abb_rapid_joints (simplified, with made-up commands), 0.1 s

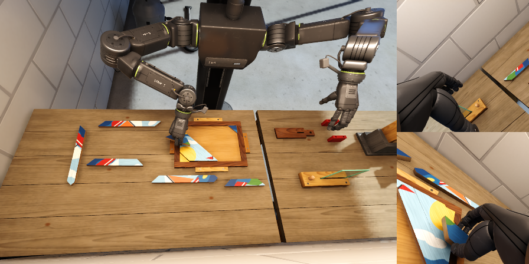R joints 112 50 -122 128 54 -75 102, 479 -195 61, -1 -1 -100, 95 -30 0, 24, tips 13 21 104, 20 57 105, 5 57 105, -8 35 48, -18 34 43. L joints 151 59 -125 107 -82 73 -137, 501 278 313, 0 0 -100, -100 0 0, 81, tips 13 10 103, 18 -89 104, 3 -90 105, -11 -90 102, -24 -88 86. Torso joints 613. Base. Camera 863 -179 826, -48 6 -87, 0 100 7
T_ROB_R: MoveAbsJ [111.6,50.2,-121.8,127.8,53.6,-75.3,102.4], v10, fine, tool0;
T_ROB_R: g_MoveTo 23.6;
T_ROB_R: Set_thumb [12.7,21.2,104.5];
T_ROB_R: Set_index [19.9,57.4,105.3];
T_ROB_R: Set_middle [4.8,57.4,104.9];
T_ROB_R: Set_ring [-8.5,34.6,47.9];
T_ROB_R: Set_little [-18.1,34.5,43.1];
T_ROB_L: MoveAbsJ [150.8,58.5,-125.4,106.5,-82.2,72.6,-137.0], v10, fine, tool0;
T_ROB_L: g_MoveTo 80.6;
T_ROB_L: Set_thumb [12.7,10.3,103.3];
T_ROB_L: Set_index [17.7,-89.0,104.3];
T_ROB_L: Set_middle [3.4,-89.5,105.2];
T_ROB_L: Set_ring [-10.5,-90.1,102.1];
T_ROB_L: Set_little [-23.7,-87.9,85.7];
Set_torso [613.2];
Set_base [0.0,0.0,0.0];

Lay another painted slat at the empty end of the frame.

T_ROB_R: MoveAbsJ [113.7,31.4,-122.7,126.1,62.1,-81.4,123.4], v800, fine, tool0;
T_ROB_R: g_MoveTo 8.8;
T_ROB_R: Set_thumb [13.7,36.8,99.6];
T_ROB_R: Set_index [19.1,50.1,103.5];
T_ROB_R: Set_middle [5.0,50.2,102.4];
T_ROB_R: Set_ring [-8.5,35.0,47.5];
T_ROB_R: Set_little [-17.8,34.4,43.0];
T_ROB_L: MoveAbsJ [150.8,58.7,-125.5,106.8,-82.4,72.5,-136.9], v20, fine, tool0;
Set_torso [614.4];
